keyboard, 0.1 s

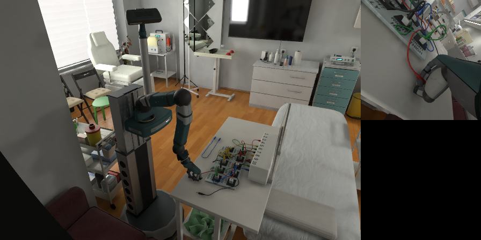R 61 1069 1099, -5 99 -10, 86 -1 -52, 1, tips 18 35 105, 19 58 106, 7 43 65. Base. Camera 1915, -1 49 87, 100 3 0

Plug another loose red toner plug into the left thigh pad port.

> d1 r1 s1 k3 q5 j1 x1
